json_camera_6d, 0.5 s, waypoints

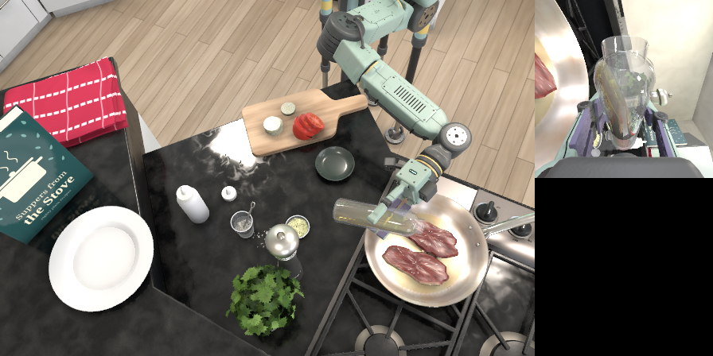R 236 94 933, -69 71 -13, -35 -49 -80, 53. Camera 1980, -11 -43 -90
{"arm": {"position": [0.236, 0.094, 0.933], "rotation": [0.633, 0.504, -0.587, -0.351, -0.490, -0.798], "gripper": 0.053}}

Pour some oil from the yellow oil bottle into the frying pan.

{"arm": {"position": [0.236, 0.095, 0.936], "rotation": [0.667, 0.561, -0.490, -0.239, -0.462, -0.854], "gripper": 0.051}}
